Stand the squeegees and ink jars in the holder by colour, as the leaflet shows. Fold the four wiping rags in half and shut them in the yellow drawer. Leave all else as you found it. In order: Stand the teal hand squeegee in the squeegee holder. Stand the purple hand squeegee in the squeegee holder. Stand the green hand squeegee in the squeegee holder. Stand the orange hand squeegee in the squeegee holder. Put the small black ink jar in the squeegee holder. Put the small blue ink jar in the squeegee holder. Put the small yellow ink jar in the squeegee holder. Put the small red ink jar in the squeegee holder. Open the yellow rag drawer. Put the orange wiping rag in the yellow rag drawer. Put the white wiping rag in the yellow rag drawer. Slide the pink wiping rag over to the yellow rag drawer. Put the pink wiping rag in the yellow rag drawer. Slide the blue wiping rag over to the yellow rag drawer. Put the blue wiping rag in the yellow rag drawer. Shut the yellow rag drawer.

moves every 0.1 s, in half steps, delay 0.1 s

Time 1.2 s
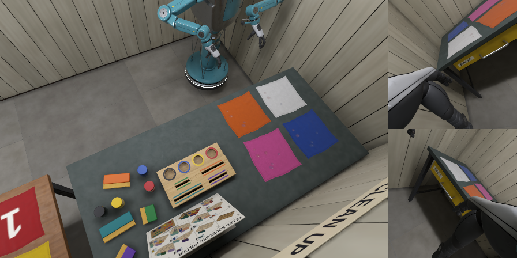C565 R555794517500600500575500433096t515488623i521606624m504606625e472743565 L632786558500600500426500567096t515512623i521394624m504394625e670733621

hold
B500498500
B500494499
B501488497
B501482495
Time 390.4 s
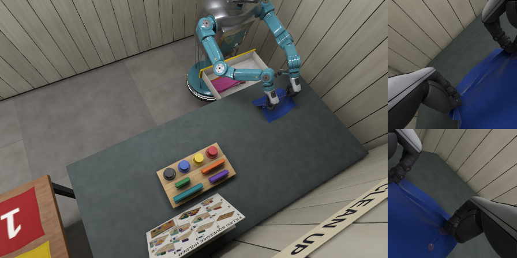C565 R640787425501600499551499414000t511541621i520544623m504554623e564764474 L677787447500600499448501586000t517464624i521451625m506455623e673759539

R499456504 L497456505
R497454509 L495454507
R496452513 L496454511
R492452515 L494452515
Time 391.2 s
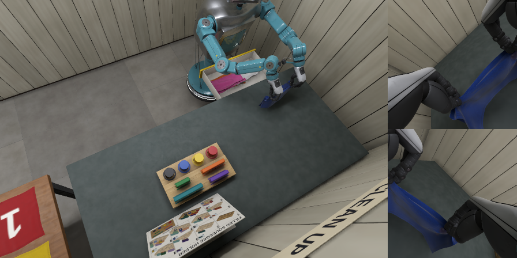C565 R638767429501600499551499414000t511541621i520544623m504554623e565755472 L675767451501600499448501586000t517464624i521451625m506455623e675750538

R499486506 L499488504
hold
L500500500
hold
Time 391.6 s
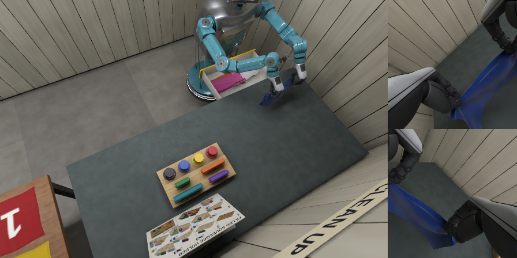C565 R637764431501600499551499414000t511541621i520544623m504554623e565753472 L675764453500600499448501586000t517464624i521451625m506455623e675749538

L500500500
hold
hold
hold
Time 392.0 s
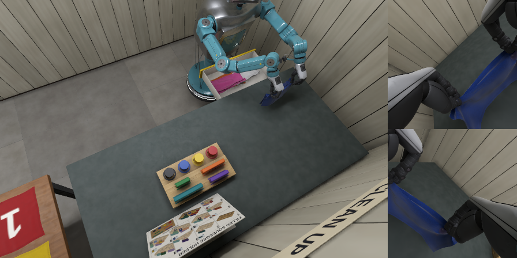C565 R638764430501600499551499414000t511541621i520544623m504554623e565753472 L675764453500600499448501586000t517464624i521451625m506455623e675749538

hold
hold
hold
R500500500498500500500
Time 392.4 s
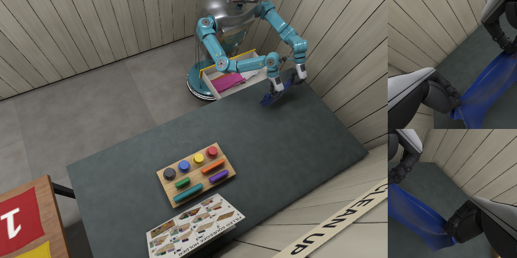C565 R638764430501600499551499414000t511541621i520544623m504554623e565753472 L675764453500600499448501586000t517464624i521451625m506455623e675749538

hold
hold
hold
hold
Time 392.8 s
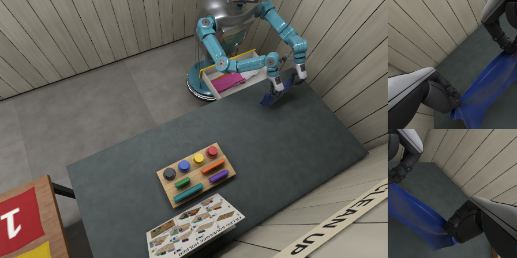C565 R638764431501600498551498414000t511541621i520544623m504554623e565753472 L675764453500600499448501586000t517464624i521451625m506455623e675749538

hold
hold
hold
hold
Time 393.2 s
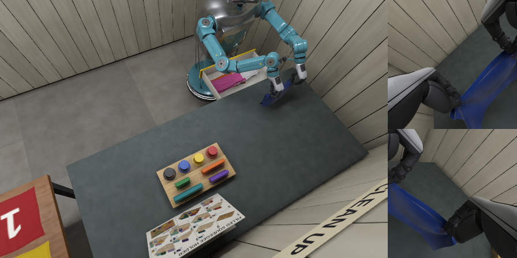C565 R638764430501600498551498414000t511541621i520544623m504554623e565753472 L675764453500600499448501586000t517464624i521451625m506455623e675749538

hold
hold
hold
hold
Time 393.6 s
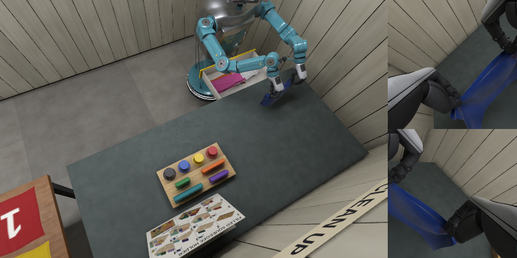C565 R638764430501600498551498414000t511541621i520544623m504554623e565753472 L675764453500600499448501586000t517464624i521451625m506455623e675749538

hold
B496499500
B487499499
B475498497
L499496504500500498500 B463497496
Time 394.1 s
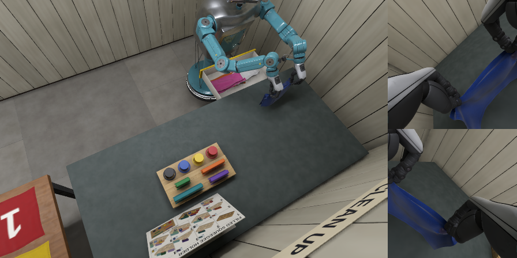C565 R636764432501600499551498414000t511541621i520544623m504554623e564753474 L673765454500600499448501586000t517464624i521451625m506455623e674749540

B453496496
B445495495
B440494494
L498498500 B438494494
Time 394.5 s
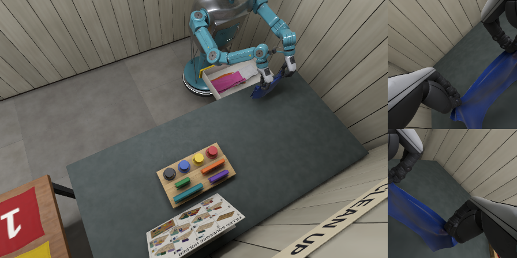C565 R622764447501600498550498413000t511541621i520544623m504554623e550753490 L660764469501600499450501586000t517464624i521451625m506455623e661749555

B439495494
B441495494
B446495494
B454496495
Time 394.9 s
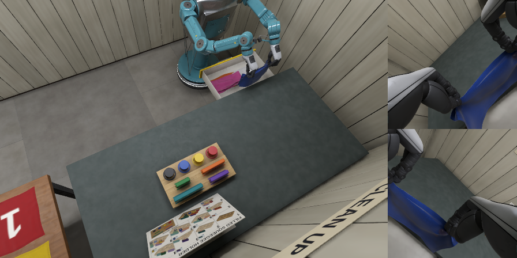C565 R603764469501600498548498413000t511541621i520544623m504554623e532753513 L641764489501600499451501587000t517464624i521451625m506455623e644749575

B464497496
B475498498
B487499499
hold
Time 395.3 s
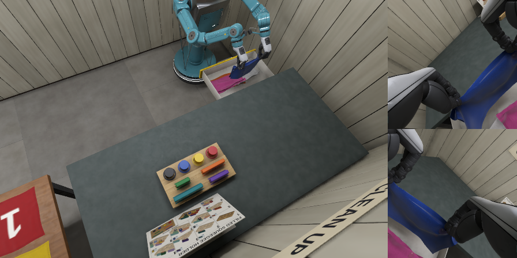C565 R591764482501600498547498412000t511541621i520544623m504554623e521753527 L629764502501600499452502588000t517464624i521451625m506455623e633749588

hold
hold
hold
hold
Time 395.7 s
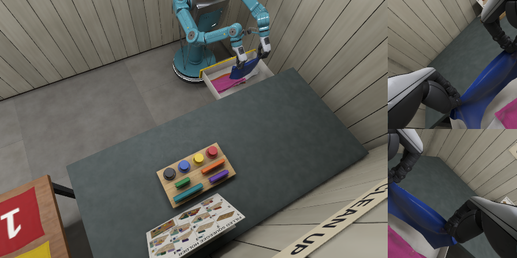C565 R591764482501600498547498412000t511541621i520544623m504554623e520753527 L629764503501600499452501588000t517464624i521451625m506455623e633749588

hold
hold
R503502506 L503502506
R506504513 L506504511
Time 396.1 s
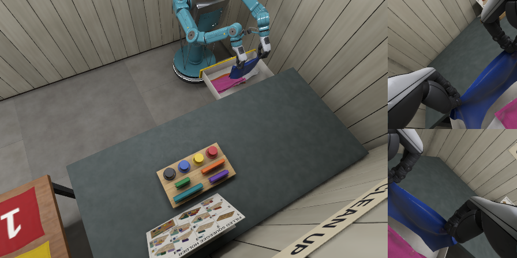C565 R591764482501600498547498412000t511541621i520544623m504554623e520753527 L629764503501600499452501588000t517464624i521451625m506455623e633749588

R512508524e500502500 L512508522
R518512536e496498499 L516510534
R522516545502500500500e495494497 L522514545e548520533
R525520553502498502500e502498500 L523518553502500502500e553518538
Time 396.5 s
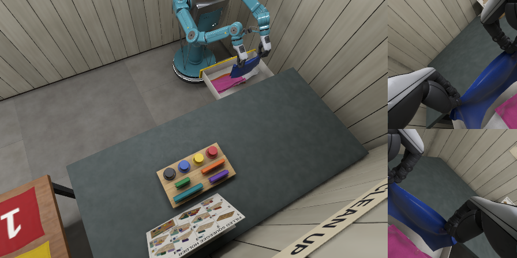C565 R593765487501600498547498412000t511541621i520544623m504554623e520754527 L631766507501600499452502588000t517464624i521451625m506455623e638752591

R527520556502498502500e504496501 L525522557e549524541
R528522558e509498503 L523522555502498502500
R519524556e500496500 L519524554
R511530553e496504499 L515526552
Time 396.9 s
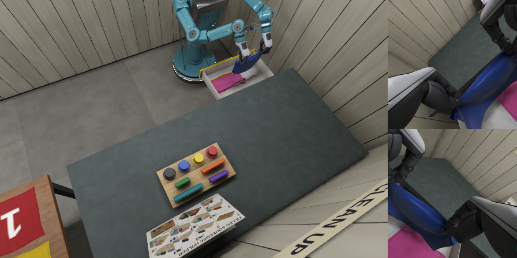C565 R599770499500600499548499412000t511541621i520544623m504554623e521753528 L636770519500600500452501588000t517464624i521451625m506455623e648757600

R502534548502500500500e494516499 L506532550
R496542549 L499540545
R490544548 L493544544
R485544547 L491546542
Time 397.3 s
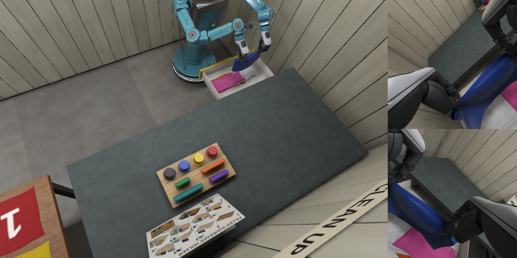C565 R600777510500600500548500412000t511541621i520544623m504554623e519756527 L637777530500600500452500588000t517464624i521451625m506455623e654765608

R485542543 L488544540
R484542541500500502500 L488544538
R486538539 L489540534
R487532534 L490536528
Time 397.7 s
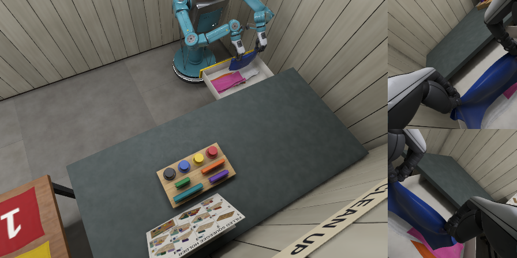C565 R596787520500600500548500412000t511541621i520544623m504554623e517763528 L635786539500600500452500587000t517464624i521451625m506455623e657772616

R487530531 L491534522
R488528526 L491534518
R489526522 L494530515
R492526515 L498528511
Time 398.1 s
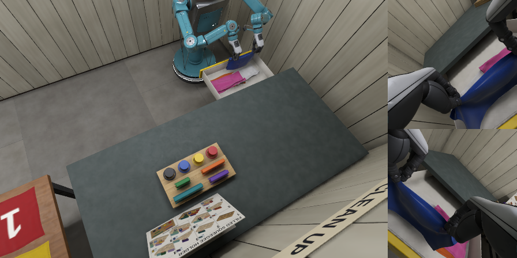C565 R594793527500600500548500412000t511541621i520544623m504554623e515769529 L633794544500600500452500588000t517464624i521451625m506455623e657777621

R495526509 L499528504
R498526502e492508501 L500526498
R501524496e494504499 L503524493
R507522491 L505520491
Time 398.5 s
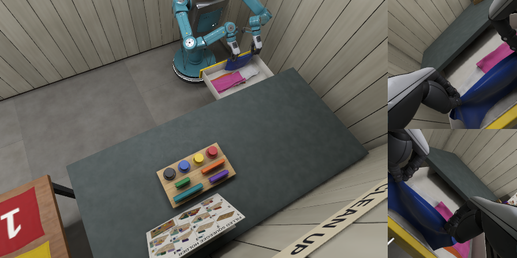C565 R593799529500600500548500412000t511541621i520544623m504554623e513772530 L633800545500600500452500587000t517464624i521451625m506455623e657780623

R508520487 L508520487
R509518482 L510518484
R509516482 L510516484
R509516482 L508516485e500498498
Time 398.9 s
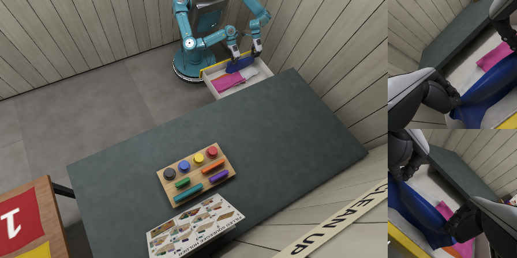C565 R594803526500600500548500412000t511541621i520544623m504554623e513773530 L634804542500600500452500587000t517464624i521451625m506455623e657782623

R510516484 L508514485
R508514487 L506512487
R505508491 L505508491
R503504495 L503506495
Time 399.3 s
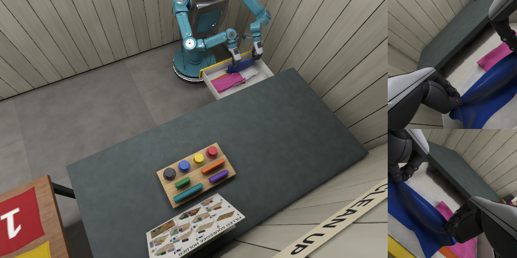C565 R596806523500600500548500412000t511541621i520544623m504554623e513774530 L636807539500600500452500587000t517464624i521451625m506455623e656782623

hold
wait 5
L502500500
hold
hold
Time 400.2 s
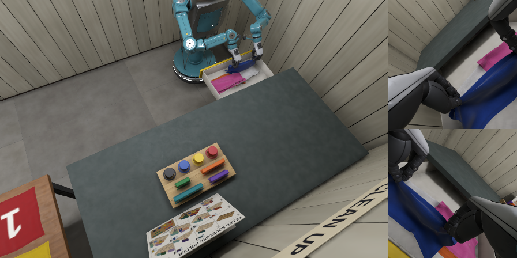C565 R596807522500600500548500413000t511541621i520544623m504554623e514774530 L637808539500600500452500588000t517464624i521451625m506455623e656782623

hold
R502502498 L500500498
R503504495 L501504496
R505508491 L505508491
R506512487 L508512487
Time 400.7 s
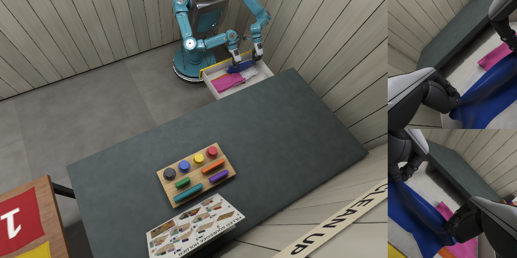C565 R597807521500600500548500412000t511541621i520544623m504554623e514774531 L637809538500600500452500587000t517464624i521451625m506455623e656782623

R510514484 L509514482
R511516480 L509516482
R513518480 L509518482
R511518480 L509520480
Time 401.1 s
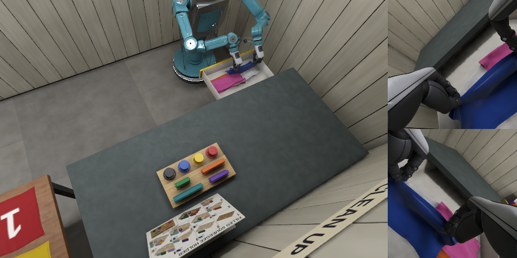C565 R599811518500600500548500412000t511541621i520544623m504554623e514774531 L639812534500600500452500588000t517464624i521451625m506455623e655782621

R511518480 L511520480
R511518480 L511520482
R511518480 L509520482
R511520480 L509520482
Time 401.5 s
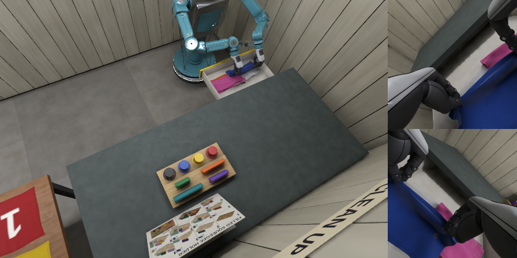C565 R601815513500600500549500413000t511541621i520544623m504554623e516775532 L641816530500600500452500588000t517464624i521451625m506455623e653783620

R511520480 L511520482
R511520482 L509520482
R509520482500500498500 L507520483
R509522482 L508522485
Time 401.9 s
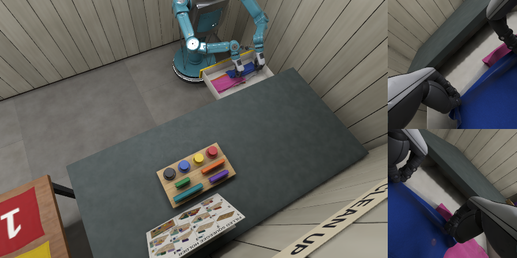C565 R604819509500600500549500413000t511541621i520544623m504554623e518776533 L643820526500600500452500588000t517464624i521451625m506455623e652784618

R508520485 L508520487
R506516487 L506516489
R505510491 L505510491498500500500
R503506495 L503506495
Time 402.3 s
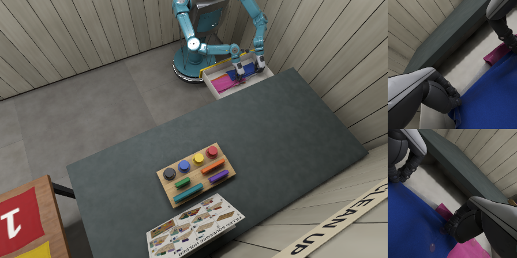C565 R605823506500600500548500413000t511541621i520544623m504554623e519777534 L645824524500600500452500588000t517464624i521451625m506455623e650785616

R502504498i498485492
hold
L500500500
hold
Rm500495498
Rt506514495i499492495m500497499 Lt500478492i498514493m499502498
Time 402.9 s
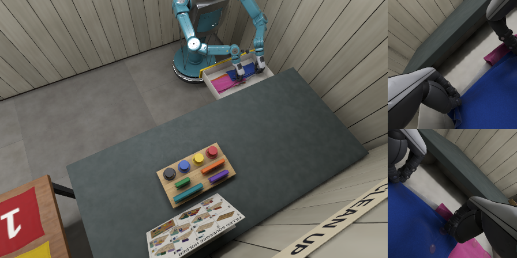C565 R605824506500600500548500413000t511542621i521544623m504554623e520777534 L645825523500600499452500588000t517464624i521451625m506455623e650785616

Rt504503500i500504500m500501501 Lt499490498i500500499m498494501
Rt504496503i501512502m500504502 Lt498499500i499492500m499488502
Rt505495503i502513502 Lt497501500i499492500m499488502
Rt504494503i501509502 Li499494499
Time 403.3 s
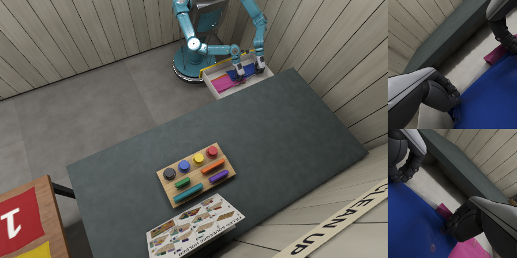C565 R605824506500600500548500413000t513540623i520552624m504556624e520777534 L645825523500600499452500588000t516461624i521446625m504448625e650785616

Rt501497501i501504501 Lt499502501i500497500
Lm500499500
Rt500498500i500501500m500502501 Lt500503500i500498500m500497500
Rt500497500i500502500m500503501 L502500498t500503500i500498500
R502498500m500503500
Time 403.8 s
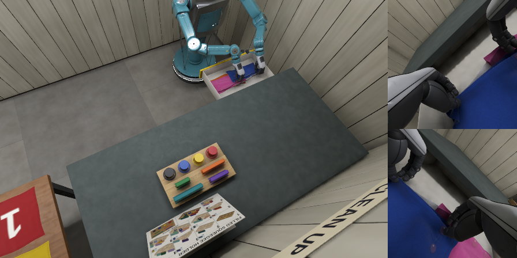C565 R605824506500600500548500413008t515535625i521558626m504558625e520777534 L645825523500600499452500588008t515464625i521441625m504441625e650785616

hold
hold
hold
Rt500499499i500502499m500502500 Lt500503500i500497500m500498500
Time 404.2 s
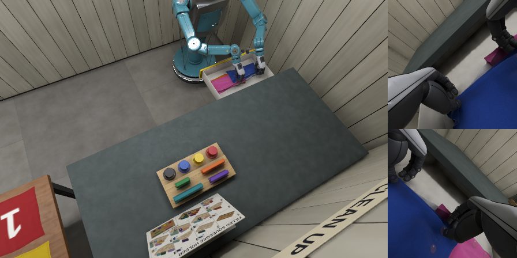C565 R606823506500600500548500413013t515533625i521560626m504561625e520777534 L645825523500600499452500588012t515467624i521440625m504439625e650785616

R500500498t500497499i500504499m500503500 Lm500497500
Rt500497500 Lt500503500i500497500
hold
Rt500496500i500503500m500503500 Lt500502500i500498500m500498500
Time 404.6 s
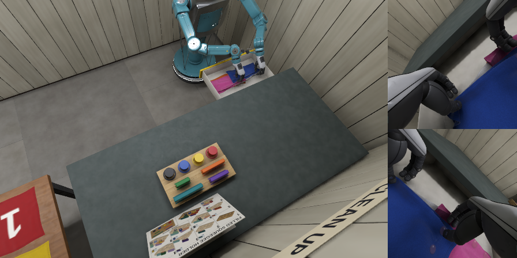C565 R606823505500600500548500413018t515530624i521564625m504563625e520777534 L645825523500600499452500588018t515470624i521437625m504436625e649785616

Rt500497500 L502500498t501503500i500497500m500497500
R502498498i500502500m500503500 Li500498500m500498500
R501496496t500497500i500503500m500503500 L501498496t500504500i500497500m500497500
R503496495t500497500m500503500 L501498496t500502500
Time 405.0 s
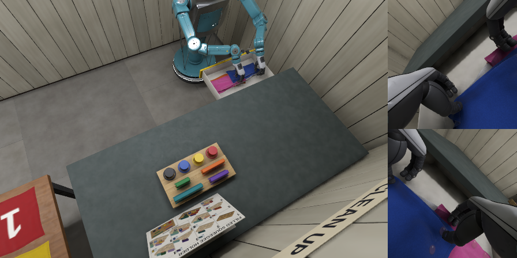C565 R606823505500600500548500413024t515527624i521566625m504566625e520777534 L645825523500600500452500588023t515472624i521434625m504434625e649785616

R503496495t500497500i500503500m500503500 L503498493t500503500i500496500m500497500
R505494493t500497500i500503500m500503500e506488497 L505496491i500498500
R505492493t500497500i500503500m500503500 L505494491t500504500i500496500m500496500
R505492493t500497500i500503500 L505492491t500502500i500498500m500498500
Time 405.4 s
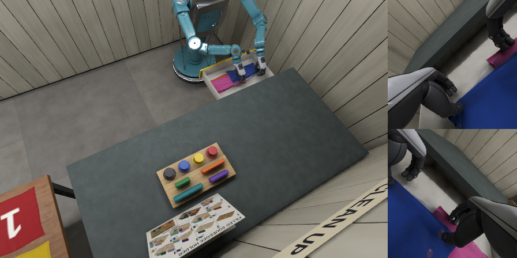C565 R607822504500600500548500413031t515524624i521570625m504570625e521776534 L646824521500600499452500588029t515475624i521431625m504431625e649784615

R503488493t501496500i500504500m500504500 L505490493t500505500i500496500m500496500
R501484496 L503486495t500502500i500498500m500498500
R500478500t500495500i500505500m501505500 L500480500t500505500i500495500m500495500
R498474502t500497500i500502500m501502500 L498474502t500502500i500498500m500498500
